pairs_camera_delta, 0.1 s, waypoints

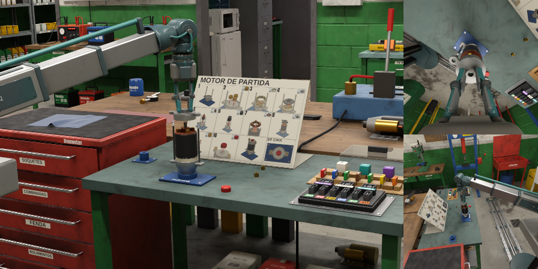R -52 -82 2026, 3 97 23, 98 -7 18, 21. Base. Camera 1480, -3 -97 -22

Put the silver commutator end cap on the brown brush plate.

position x=+2 y=+18 z=+4 grip=-21 | base forward=+0 left=+0 turn_left=+0.0
